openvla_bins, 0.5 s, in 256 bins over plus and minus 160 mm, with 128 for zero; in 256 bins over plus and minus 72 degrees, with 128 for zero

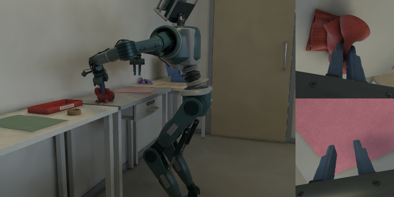R -84 -196 2158, 0 99 15, -92 -5 38, 30. L -266 -50 1626, 9 75 65, 16 -66 74, 8. Base. Camera 1048, 0 -99 -15

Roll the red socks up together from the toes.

128 128 128 128 128 128 69 123 156 107 155 114 123 14 128 128 128
